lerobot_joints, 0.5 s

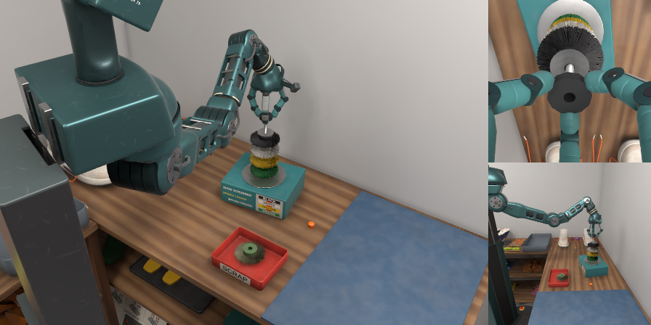R joints -36 62 59 -29 -92 -139, 604 313 1085, 1 1 -100, -97 24 0, 32, tips 0 -24 152, 20 12 152, -22 13 152. Torso joints 704. Base. Camera -193 -639 1839, 48 64 -60, 80 -60 0
{"j1.pos": -35.9, "j2.pos": 62.1, "j3.pos": 59.0, "j4.pos": -29.4, "j5.pos": -92.0, "j6.pos": -138.8, "grip.pos": 22, "thumb_x.pos": 0.0, "thumb_y.pos": -24.2, "thumb_z.pos": 151.6, "index_x.pos": 20.4, "index_y.pos": 11.8, "index_z.pos": 151.9, "middle_x.pos": -21.7, "middle_y.pos": 12.5, "middle_z.pos": 152.2, "t1.pos": 704.1, "forward.pos": 0.0, "left.pos": 0.0, "turn_left.pos": 0.0}

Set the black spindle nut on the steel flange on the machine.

{"j1.pos": -35.9, "j2.pos": 60.9, "j3.pos": 57.6, "j4.pos": -29.6, "j5.pos": -90.0, "j6.pos": -137.7, "grip.pos": 12, "thumb_x.pos": 0.0, "thumb_y.pos": -9.5, "thumb_z.pos": 144.9, "index_x.pos": 0.4, "index_y.pos": 1.8, "index_z.pos": 141.9, "middle_x.pos": -0.7, "middle_y.pos": -0.5, "middle_z.pos": 141.3, "t1.pos": 704.1, "forward.pos": 0.1, "left.pos": 0.0, "turn_left.pos": 0.0}
